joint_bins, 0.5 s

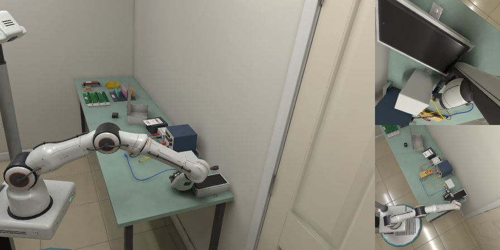R joints -9 59 60 16 98 38, 679 344 53, -33 94 -9, -8 -13 -99, 0, tips 21 63 175, 23 84 177, 9 64 89, -14 61 80, -31 59 73. Torso joints 459. Base. Camera 654 -966 962, 3 90 -44, 100 1 9

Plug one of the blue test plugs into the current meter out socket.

127 135 116 123 136 132 0 128 128 128 128 129 129 128 128 127 128 128 128 128 128 128 128 128 128 128
